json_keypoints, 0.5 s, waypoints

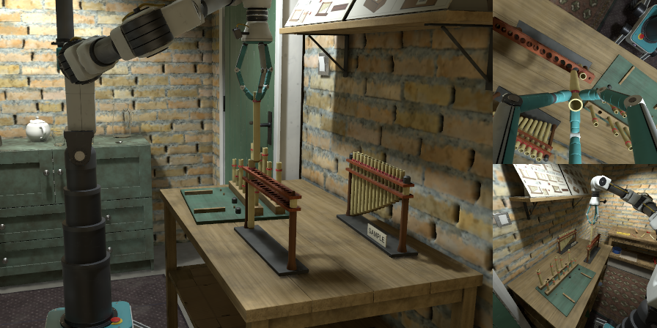R 496 -395 1215, 1 1 -100, -5 100 1, 14, tips 0 -12 199, 11 7 200, -13 8 199. Base. Camera 65 -1854 1333, 26 94 -20, 96 -26 1
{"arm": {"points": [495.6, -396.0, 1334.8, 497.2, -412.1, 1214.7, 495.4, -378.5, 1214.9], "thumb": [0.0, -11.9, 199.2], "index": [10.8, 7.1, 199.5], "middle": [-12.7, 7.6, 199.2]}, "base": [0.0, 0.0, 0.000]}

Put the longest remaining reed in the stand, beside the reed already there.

{"arm": {"points": [492.9, -400.0, 1318.6, 494.0, -409.9, 1198.6, 492.9, -389.5, 1198.6], "thumb": [0.0, -0.1, 195.0], "index": [-5.2, -2.7, 192.2], "middle": [4.1, -0.8, 193.1]}}
